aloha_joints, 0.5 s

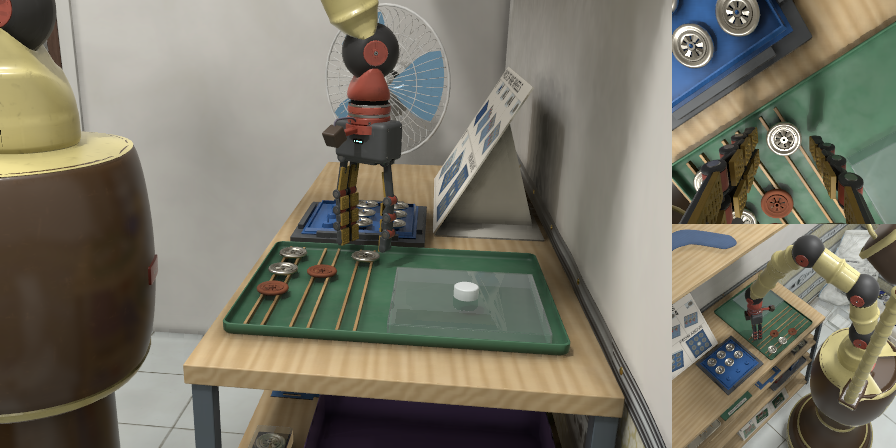R joints -4 17 42 96 0 26 -44, 525 32 51, -1 0 -100, 74 -67 0, 58. Torso joints 257. Camera 394 -989 388, 8 95 -30, 100 -8 0
[-0.062, 0.289, 0.733, 1.669, 0.002, 0.453, -0.771, 0.44, 0.257]

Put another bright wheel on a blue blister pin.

[-0.064, 0.317, 0.751, 1.656, -0.003, 0.412, -0.765, 0.44, 0.257]
